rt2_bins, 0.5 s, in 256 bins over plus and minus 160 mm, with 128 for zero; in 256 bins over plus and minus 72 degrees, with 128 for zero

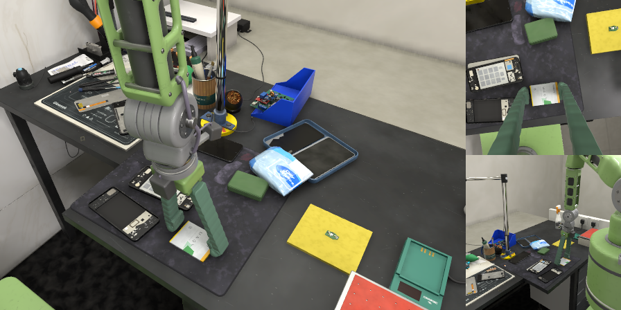R 508 -197 783, 16 0 -99, 0 -100 0, 86. Camera 169 -486 1387, 63 39 -67, 54 -84 2

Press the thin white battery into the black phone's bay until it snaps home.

0 128 128 132 128 128 128 118
